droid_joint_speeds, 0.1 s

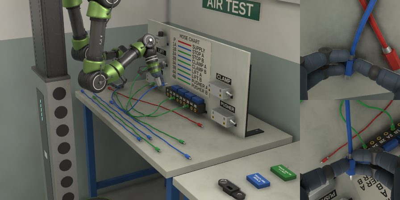R joints -15 -18 134 -28 -114 -55, 384 -178 1055, 42 18 -89, 35 87 34, 3, tips 0 -9 127, 12 11 131, -12 12 132. L joints 25 4 80 -29 -99 -55, 418 427 855, 16 0 -99, -85 51 -14, 6, tips 0 13 128, 12 -9 130, -12 -13 130. Torso joints 791. Base. Camera -659 -2025 1776, 44 83 -35, 88 -47 -1

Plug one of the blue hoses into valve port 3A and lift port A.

[-0.01, -0.03, 0.13, 0.00, 0.01, 0.02, 1.00, 0.000, 0.000, 0.000, 0.000, 0.000, 0.000, 0.000, 0.000, 0.000, 0.00, -0.04, 0.23, -0.02, -0.17, -0.09, 1.00, 0.000, -0.008, -0.011, 0.000, 0.011, 0.000, 0.000, 0.000, 0.000, 0.000, 0.000, 0.000, 0.00]
